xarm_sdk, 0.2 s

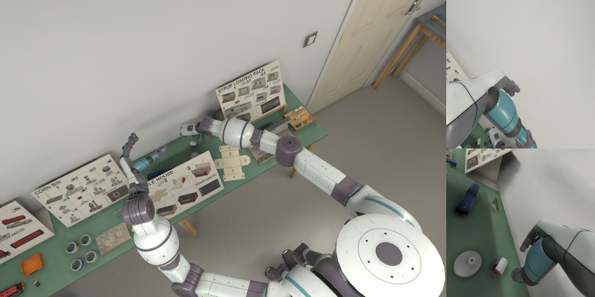R 1004 20 958, 18 -13 -98, 80 60 7, 29, tips 22 24 153, 22 92 154, 9 54 93. L 791 282 1524, 38 -92 -10, -91 -39 15, 119, tips 21 14 152, 30 -130 154, 6 -130 154. Base. Camera 257 333 2392, 35 -26 -90, -65 -76 -4
right.set_servo_cartesian([1004.1, 19.7, 958.4, 176.0, 12.1, 126.0])
right.set_gripper_position(208)
right.move_thumb(21.5, 23.8, 153.2)
right.move_index(21.7, 92.4, 154.4)
right.move_middle(8.5, 54.2, 92.9)
left.set_servo_cartesian([791.5, 281.6, 1524.0, 124.8, -79.7, -11.8])
left.set_gripper_position(850)
left.move_thumb(21.4, 13.5, 151.9)
left.move_index(29.9, -129.6, 153.6)
left.move_middle(5.8, -130.1, 154.5)
base.move(0.0, 0.0, 0.0)

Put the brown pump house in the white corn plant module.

right.set_servo_cartesian([1003.5, 19.6, 941.6, 176.4, 15.2, 129.1])
right.set_gripper_position(209)
right.move_thumb(21.7, 23.4, 153.3)
right.move_index(22.1, 92.1, 154.8)
right.move_middle(8.5, 54.2, 93.0)
left.set_servo_cartesian([791.6, 282.2, 1523.4, 124.5, -79.7, -11.6])
left.move_thumb(21.3, 13.5, 151.9)
base.move(0.0, 0.1, 0.0)
